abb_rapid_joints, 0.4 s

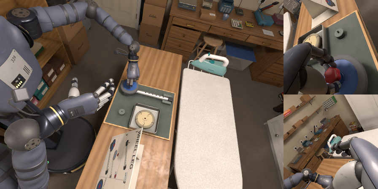R joints 40 27 -7 136 -113 76 -96, 439 -60 491, -2 96 -27, 100 4 7, 96, tips 15 -12 123, 21 106 124, 4 106 125, -13 107 122, -28 104 102. L joints 82 54 -104 82 126 -52 -74, 538 253 113, 0 0 -100, -13 99 0, 28, tips 16 -26 124, 24 -67 125, 7 -70 125, -10 -43 56, -22 -42 51. Torso joints 796. Camera 576 -346 888, 5 55 -83, 99 8 11
T_ROB_R: MoveAbsJ [39.9,27.1,-6.6,135.5,-112.9,75.8,-95.9], vmax, fine, tool0;
T_ROB_R: g_MoveTo 96.0;
T_ROB_R: Set_thumb [14.9,-12.0,123.1];
T_ROB_R: Set_index [21.1,105.6,124.2];
T_ROB_R: Set_middle [3.9,106.3,125.3];
T_ROB_R: Set_ring [-12.5,106.7,121.6];
T_ROB_R: Set_little [-28.1,104.4,102.2];
T_ROB_L: MoveAbsJ [82.0,53.8,-104.5,81.8,126.4,-51.6,-73.7], vmax, fine, tool0;
T_ROB_L: g_MoveTo 28.0;
T_ROB_L: Set_thumb [15.8,-25.8,123.8];
T_ROB_L: Set_index [24.0,-67.5,124.9];
T_ROB_L: Set_middle [6.9,-70.0,125.1];
T_ROB_L: Set_ring [-9.8,-42.5,55.8];
T_ROB_L: Set_little [-22.0,-41.5,50.8];
Set_torso [795.7];

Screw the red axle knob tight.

T_ROB_R: MoveAbsJ [39.6,27.1,-6.5,135.6,-112.9,75.7,-96.0], vmax, fine, tool0;
T_ROB_L: MoveAbsJ [80.4,36.7,-101.7,57.6,126.7,-87.6,-118.6], vmax, fine, tool0;
T_ROB_L: g_MoveTo 13.0;
T_ROB_L: Set_thumb [15.8,-56.9,111.7];
T_ROB_L: Set_index [21.7,-53.0,120.6];
T_ROB_L: Set_middle [6.0,-53.3,118.6];
T_ROB_L: Set_ring [-9.9,-41.9,56.1];
T_ROB_L: Set_little [-21.6,-41.4,50.9];
Set_torso [796.8];
